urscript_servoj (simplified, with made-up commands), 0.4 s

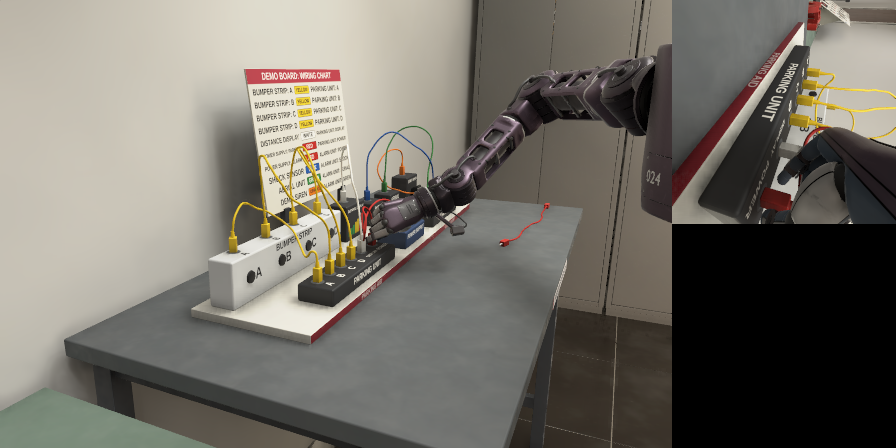R joints 43 91 -84 111 -36 -25 61, 443 -433 64, 58 -54 -61, 71 70 5, 14, tips 11 21 104, 13 59 105, 5 36 56, -9 34 50, -19 34 44. Torso joints 670. Base. Camera 594 680 396, -6 -96 -26, -100 7 -1
servoj([0.7443, 1.5965, -1.4701, 1.9445, -0.6361, -0.4406, 1.0706])
rq_move(210)
set_thumb([0.011, 0.021, 0.104])
set_index([0.013, 0.059, 0.105])
set_middle([0.005, 0.036, 0.056])
set_ring([-0.009, 0.034, 0.050])
set_little([-0.019, 0.034, 0.044])
set_torso([0.670])
set_base([0.000, 0.000, 0.0000])

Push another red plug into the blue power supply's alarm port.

servoj([0.7495, 1.7132, -1.4039, 2.1288, -0.3958, -0.4848, 0.9436])
rq_move(204)
set_thumb([0.013, 0.019, 0.105])
set_index([0.013, 0.060, 0.105])
set_middle([0.005, 0.037, 0.062])
set_ring([-0.009, 0.033, 0.054])
set_little([-0.018, 0.033, 0.047])
set_base([0.000, 0.000, -0.0002])
